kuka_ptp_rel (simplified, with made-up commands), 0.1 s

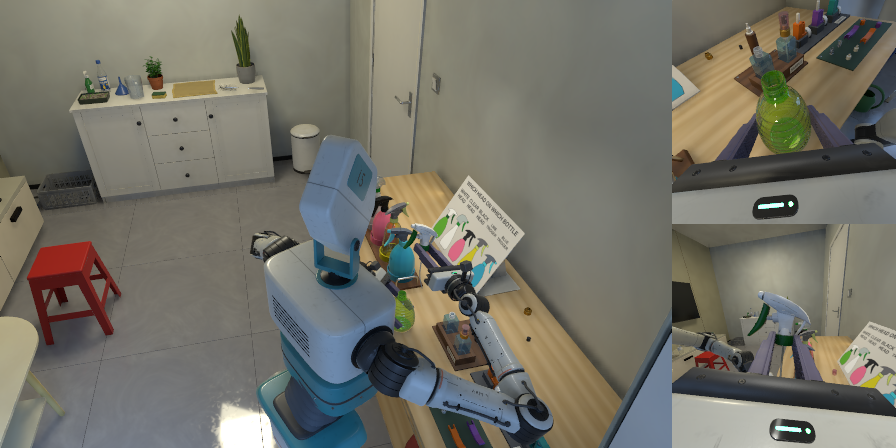R joints 62 46 -67 121 -69 13 -24, 434 71 346, 22 97 3, 95 -21 -21, 31. L joints 16 60 -42 123 -106 38 -27, 405 100 55, 34 -73 -60, -91 -42 0, 85. Torso joints 382. Base. Camera -428 -734 1239, 46 68 -57, 82 -57 -2

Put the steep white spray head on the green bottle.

R: PTP_REL {A1 -5.14, A2 -2.48, A3 0.52, A4 0.93, A5 -2.52, A6 -2.45, A7 -5.48}
R: GRIP(25.1)
L: GRIP(80.0)
